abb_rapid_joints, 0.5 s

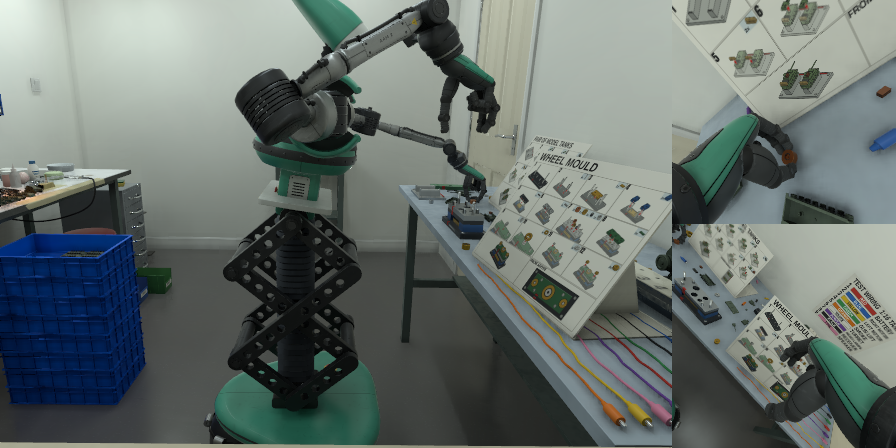R joints 100 111 -52 133 110 -81 13, 331 -344 1125, 1 0 -100, 97 26 1, 68, tips 15 5 124, 23 88 125, 6 88 125, -10 40 66, -21 39 59. L joints 84 64 -91 74 78 -38 16, 625 430 819, 1 0 -100, -100 0 -1, 19, tips 15 -28 125, 24 -62 126, 6 -63 126, -10 -40 66, -21 -39 59. Torso joints 223. Base. Camera 60 -1244 1164, 2 97 -26, 100 -2 2
T_ROB_R: MoveAbsJ [99.8,110.7,-52.5,133.0,109.7,-81.0,12.6], vmax, fine, tool0;
T_ROB_R: g_MoveTo 68.3;
T_ROB_R: Set_thumb [15.0,4.8,124.5];
T_ROB_R: Set_index [23.4,88.0,125.5];
T_ROB_R: Set_middle [6.0,88.1,124.9];
T_ROB_R: Set_ring [-10.0,40.3,66.0];
T_ROB_R: Set_little [-20.9,39.1,59.3];
T_ROB_L: MoveAbsJ [84.2,64.1,-91.0,73.7,77.7,-38.3,16.0], vmax, fine, tool0;
T_ROB_L: g_MoveTo 19.1;
T_ROB_L: Set_thumb [15.4,-28.3,124.6];
T_ROB_L: Set_index [23.9,-62.0,126.2];
T_ROB_L: Set_middle [5.9,-62.9,125.6];
T_ROB_L: Set_ring [-9.7,-40.4,66.1];
T_ROB_L: Set_little [-21.4,-39.0,59.4];
Set_torso [222.8];
Set_base [0.0,0.0,0.0];

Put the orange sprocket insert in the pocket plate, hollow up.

T_ROB_R: g_MoveTo 68.0;
T_ROB_R: Set_thumb [15.0,5.0,124.5];
T_ROB_R: Set_index [23.3,87.9,125.5];
T_ROB_R: Set_little [-20.9,38.7,59.3];
T_ROB_L: g_MoveTo 2.8;
T_ROB_L: Set_thumb [16.2,-35.7,122.3];
T_ROB_L: Set_index [23.0,-57.5,124.3];
T_ROB_L: Set_middle [5.9,-60.1,123.8];
T_ROB_L: Set_ring [-9.7,-40.4,63.1];
T_ROB_L: Set_little [-20.4,-39.0,56.4];
